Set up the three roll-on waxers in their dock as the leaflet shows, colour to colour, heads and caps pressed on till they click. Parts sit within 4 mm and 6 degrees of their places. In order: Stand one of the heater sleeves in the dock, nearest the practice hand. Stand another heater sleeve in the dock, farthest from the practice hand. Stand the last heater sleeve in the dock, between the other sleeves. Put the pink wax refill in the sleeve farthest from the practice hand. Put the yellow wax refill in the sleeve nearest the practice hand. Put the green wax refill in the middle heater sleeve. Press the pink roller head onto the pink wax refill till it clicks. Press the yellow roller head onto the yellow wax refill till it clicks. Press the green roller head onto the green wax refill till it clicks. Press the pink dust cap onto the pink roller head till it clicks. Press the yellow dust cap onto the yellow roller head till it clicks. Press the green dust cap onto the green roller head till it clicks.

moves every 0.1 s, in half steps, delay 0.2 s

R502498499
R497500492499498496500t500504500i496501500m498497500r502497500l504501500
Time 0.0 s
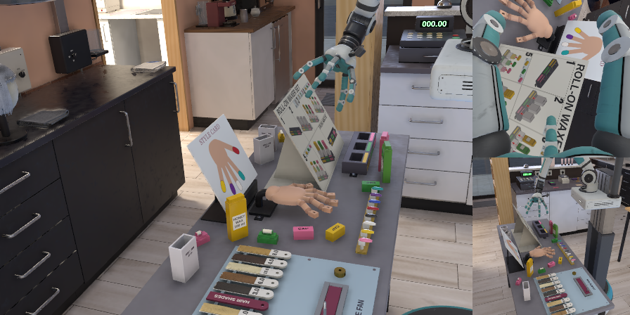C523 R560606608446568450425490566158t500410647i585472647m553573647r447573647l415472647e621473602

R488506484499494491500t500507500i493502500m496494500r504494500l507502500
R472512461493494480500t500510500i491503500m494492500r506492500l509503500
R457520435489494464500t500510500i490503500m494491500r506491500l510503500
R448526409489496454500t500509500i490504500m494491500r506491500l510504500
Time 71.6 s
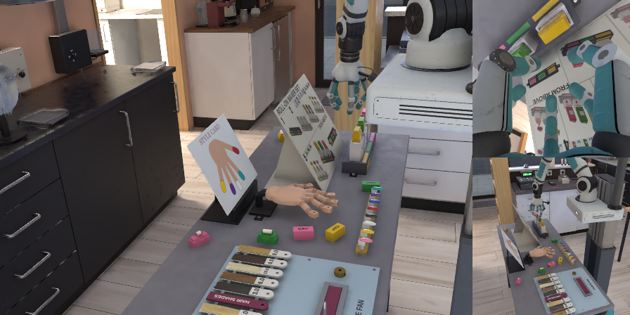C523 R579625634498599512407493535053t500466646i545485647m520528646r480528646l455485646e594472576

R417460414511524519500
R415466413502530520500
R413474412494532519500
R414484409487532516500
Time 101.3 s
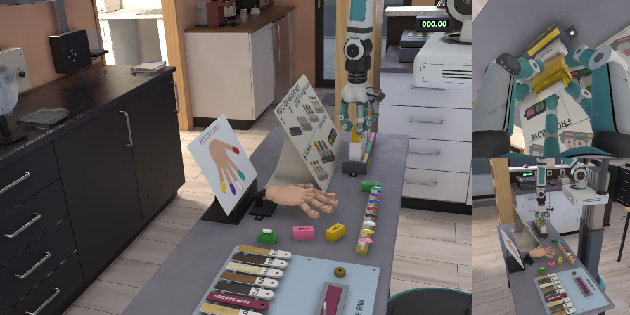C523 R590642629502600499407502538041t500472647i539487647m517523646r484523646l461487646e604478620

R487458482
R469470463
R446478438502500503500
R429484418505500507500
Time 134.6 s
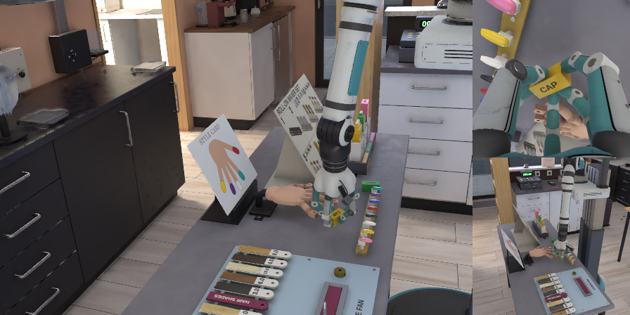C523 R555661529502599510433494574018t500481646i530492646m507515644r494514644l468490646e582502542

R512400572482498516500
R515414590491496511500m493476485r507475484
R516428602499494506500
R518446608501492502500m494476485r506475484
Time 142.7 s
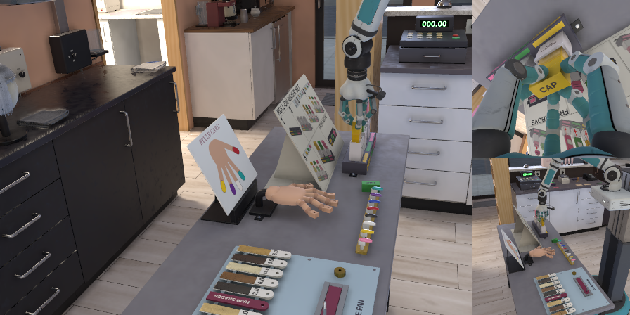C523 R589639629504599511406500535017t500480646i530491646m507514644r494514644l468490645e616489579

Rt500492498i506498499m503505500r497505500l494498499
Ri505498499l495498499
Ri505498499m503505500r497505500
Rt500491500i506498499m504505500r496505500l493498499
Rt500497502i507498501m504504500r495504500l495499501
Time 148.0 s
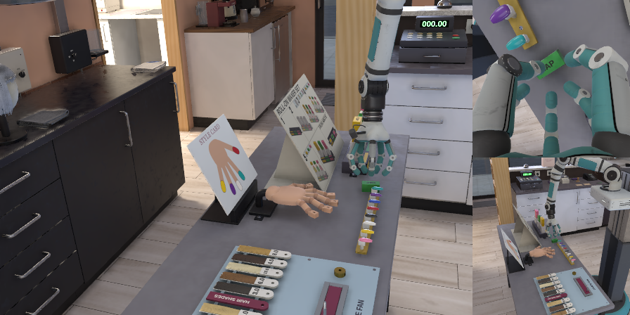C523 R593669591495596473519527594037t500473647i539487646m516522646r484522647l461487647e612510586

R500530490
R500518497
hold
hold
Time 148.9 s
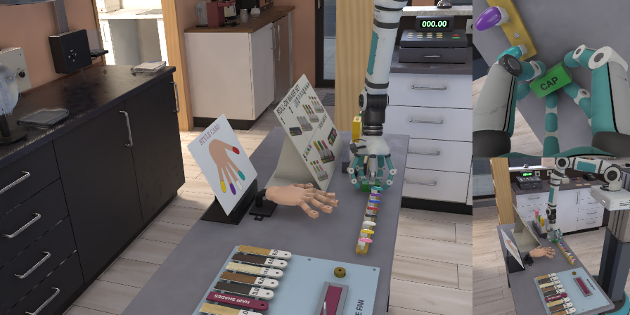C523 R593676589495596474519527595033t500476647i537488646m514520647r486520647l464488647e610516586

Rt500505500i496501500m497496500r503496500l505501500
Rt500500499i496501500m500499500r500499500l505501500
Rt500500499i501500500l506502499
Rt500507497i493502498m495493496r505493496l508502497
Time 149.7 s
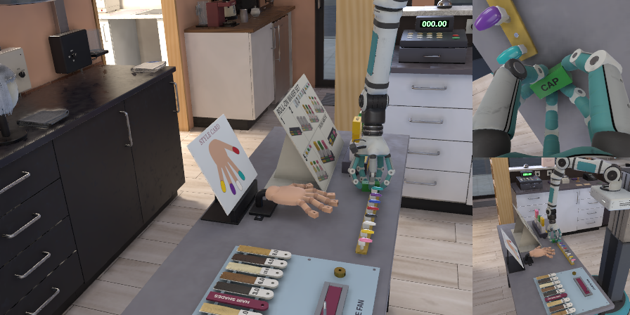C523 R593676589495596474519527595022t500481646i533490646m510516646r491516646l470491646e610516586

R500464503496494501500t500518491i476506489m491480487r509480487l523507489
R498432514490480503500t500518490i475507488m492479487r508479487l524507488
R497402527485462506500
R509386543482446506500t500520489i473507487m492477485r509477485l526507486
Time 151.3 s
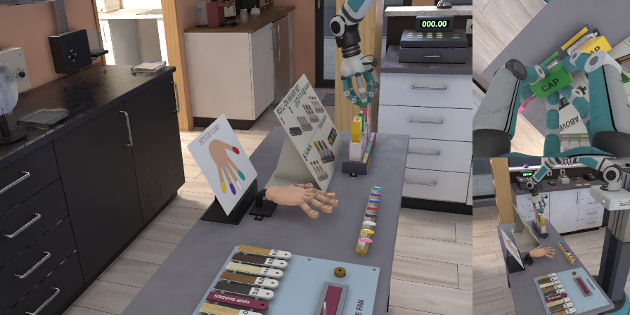C523 R598628648525596486411529536019t500481646i532490646m507515645r493515645l471491646e620503588

hold
hold
Rm495472482r505472482
hold
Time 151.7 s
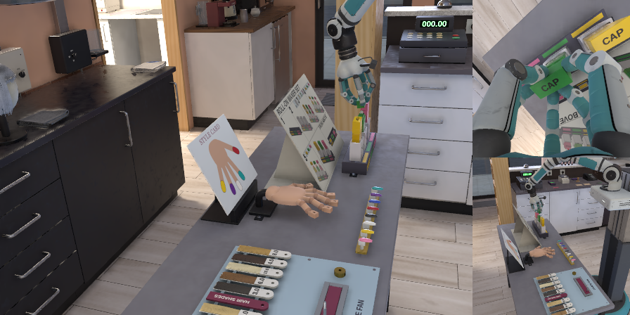C523 R597629652526596490410528533019t500481646i532490646m507515645r493515645l471491646e619505588

Ri468510482m496472483r504472483l531509482
R503500498502500503500
R503504498505500511500
R505506496507500517500m497472483r503472483l531510482
R505508496507500520500
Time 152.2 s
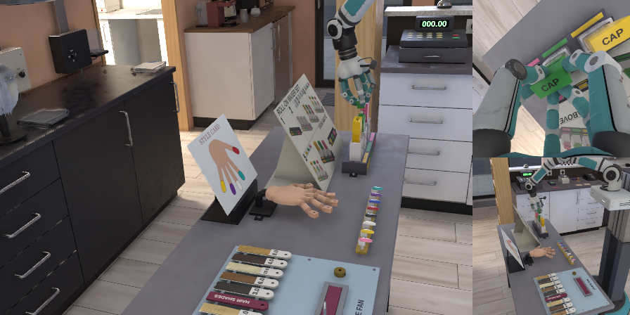C523 R597630652524597491409526534019t500481646i532490646m508515645r493515645l471491646e620503588

R505512496506500515500i467510481m498471483r502472483
R502514499
R502518499502500503500
R500522497m499471484r501471484
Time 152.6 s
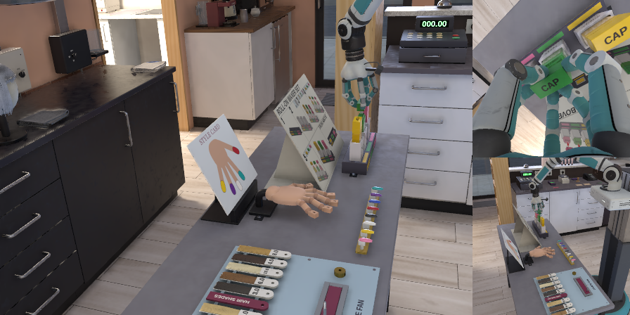C523 R598633652513599496407513535019t500481646i532490646m508515645r493515645l471491646e623500588

R500522497
R500520497
R502520499
R502520499
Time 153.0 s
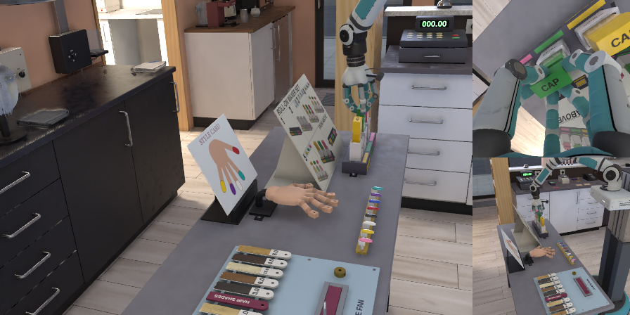C523 R598638652512599496407512535019t500481646i532490646m508515646r492515646l471491646e622503590

R502524496i468511482m499472484r500472484
R502532496i470510484m484476479r515476479l530509483
R503534498
hold
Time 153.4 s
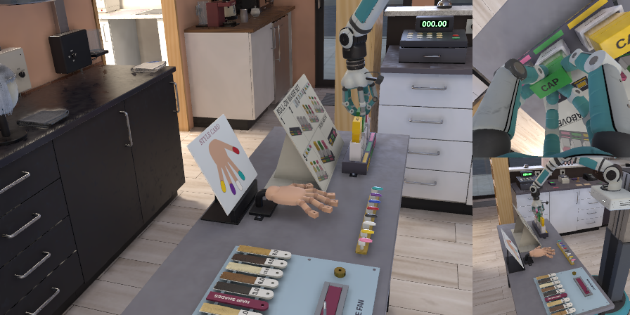C523 R597639652512599497407512535018t500480646i532489645m509514645r492514645l471491646e622505590

R503524498
R502510496
R502504496
R500504497
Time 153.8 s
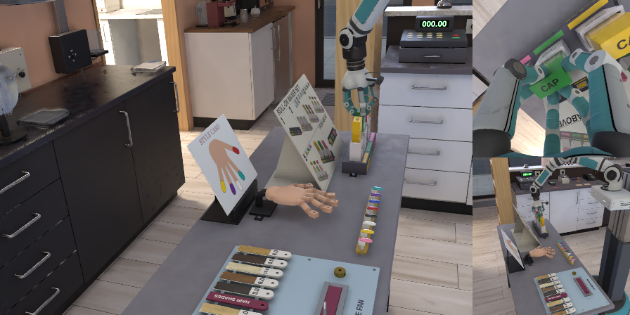C523 R598639652512599496407512535018t500480646i532489645m507514645r493515645l471491646e622505590

hold
R503504498
hold
Rt500493498i507498500m503505500r497505500l494498499
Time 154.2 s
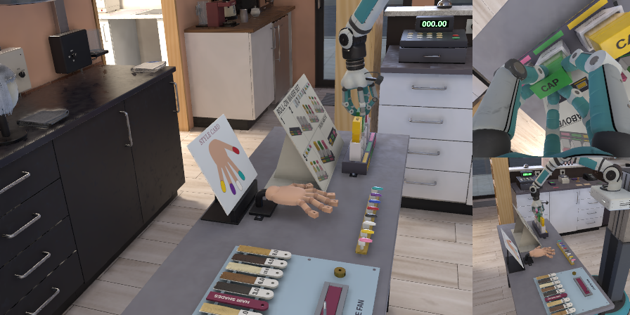C523 R598639652512599496407513535018t500481646i532490645m507515645r494515645l471491646e622505590

Rt500492498i506498499l495498499
Rt500492498l495498499
Rt500491498i507498499m503505500r496505500l494498499
Rt500490501i509497501m505504499r495504499l491497501
Rt500493503i507498502m506504500r494504500l489496502
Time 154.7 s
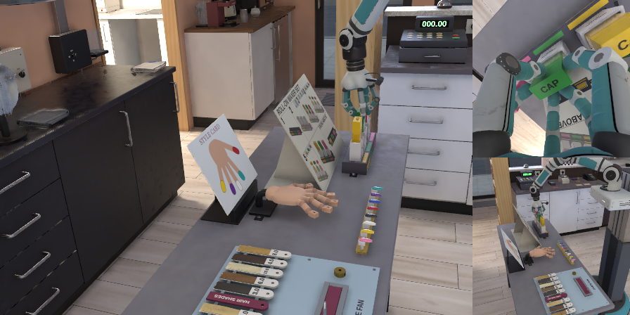C523 R598640652512599496407513535030t500473644i537488644m509519645r491519645l466489645e622505590

Rm507505501r493505501l492497502
Rm507507502r492507502
Ri500500501
R500498497
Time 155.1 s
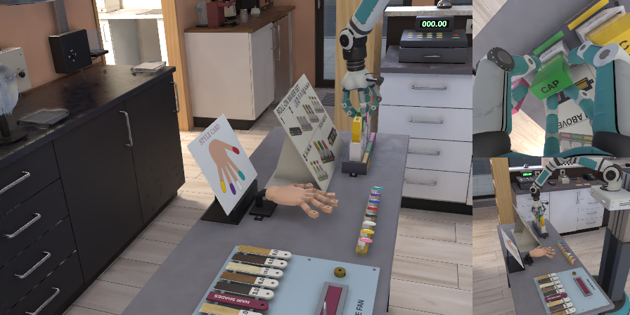C523 R598640652512599496407512535045t500465646i545486646m516523645r484523645l456486646e622505590

Rm502502501r499501501
hold
Rm501500501r500500501
R500490497t500493500i495501500m505506500r495506500l505501500
R502478499t500490500i498500500m506508500r493509500l501500500
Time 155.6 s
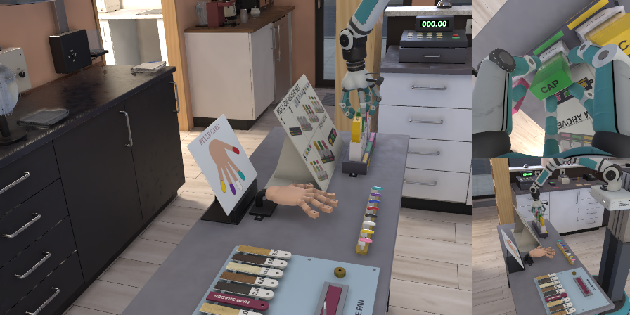C523 R598640652512599496407512535053t500465647i545486647m520528646r480528647l456486646e622505590

R502454499t500487500i502499500m508511500r492511500l497499500
R500428497t500488500i507498500m508510500r492511500l492498500
R503416490511500505500t500488500i510497500m508510500r493510500l490497500
R510420480527500513500t500489500i511496500m507510500r493510500l489497500
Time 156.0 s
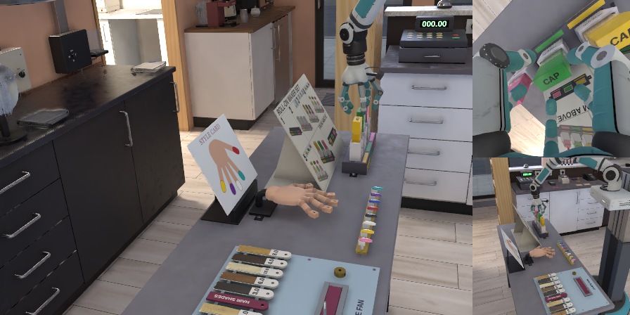C523 R598631652512599496407512535079t500452647i545485647m528538647r472538647l454485646e623498588

R517432466539500516500t500492500i509497500m505508500l491497500
R523446454542500517500t500495500
R521462450536500516500r498502500
R517476458525500511500m501501500
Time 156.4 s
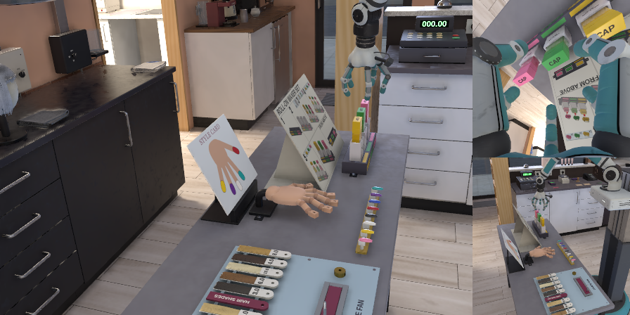C523 R601616646501598522407493535101t500441647i556482647m534548647r466547647l444482646e629475575

R511486470516500508500
R507492485508500504500
R504498495
hold
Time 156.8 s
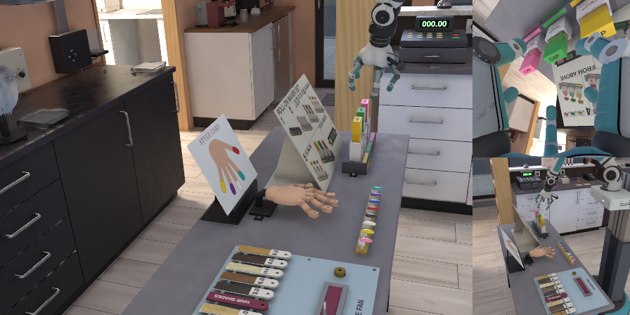C523 R603612640494593535408482533103t500440647i556482647m535548647r465548647l443482646e631468569

hold
hold
hold
hold
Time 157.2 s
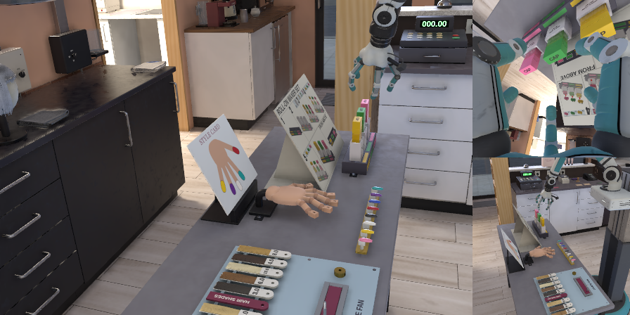C523 R603613640495593535407482533103t500440647i556482647m535548647r465548647l443482646e631468569

hold
hold
hold
hold
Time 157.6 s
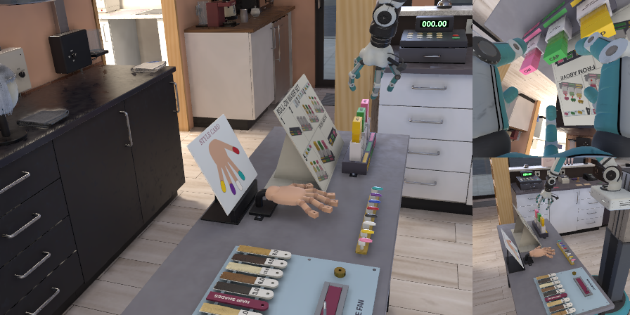C523 R603613640495593535407482534103t500440647i556482647m535548647r465548647l443482646e631468569

hold
hold
hold
hold
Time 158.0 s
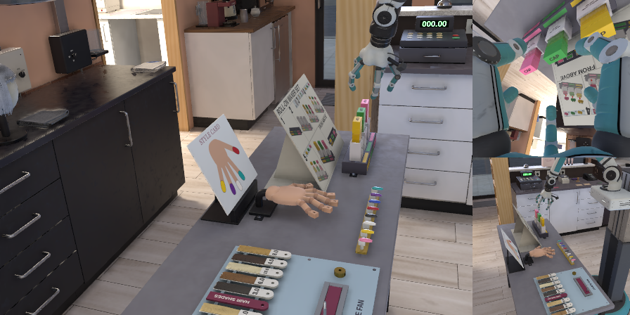C523 R603613640495593535407482534103t500440647i556482647m535548647r465548647l443482646e631468569

done
